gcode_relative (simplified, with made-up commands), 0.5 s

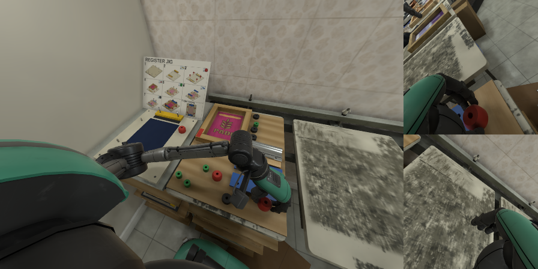R 447 -328 957, 1 -2 -100, 100 -1 1, 96, tips 15 -12 123, 21 106 124, 4 106 125, -13 107 122, -28 104 102. L 321 -6 858, 0 0 -100, -14 99 0, 30, tips 15 -24 124, 24 -69 125, 6 -69 125, -10 -40 60, -21 -40 55. Base. Head 30 38. Camera 120 71 1286, 60 38 -71, 49 -87 -5

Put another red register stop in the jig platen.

T2 G91 G1 X34.9 Y79.2 Z47.6 A0.0 B0.2 C19.3 S15.4
T2 M100 (ring) -0.8 -1.7 -3.0
T2 M100 (little) -0.5 -1.4 -3.0
